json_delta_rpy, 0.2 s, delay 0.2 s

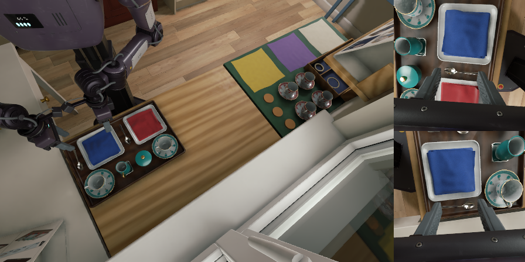R 339 -94 177, 7 23 -97, 92 35 15, 57. L 288 39 178, 20 -13 -97, -93 -35 -14, 57. Base. Camera 627 249 886, -32 18 -93, 21 97 12

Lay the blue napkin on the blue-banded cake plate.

{"right": {"position": {"x": 4.9, "y": 1.6, "z": 6.4}, "rotation": {"roll": -0.7, "pitch": 1.5, "yaw": 0.0}, "grip": 0.55}, "left": {"position": {"x": 3.9, "y": 3.9, "z": 6.5}, "rotation": {"roll": -0.4, "pitch": 1.2, "yaw": -0.1}}}
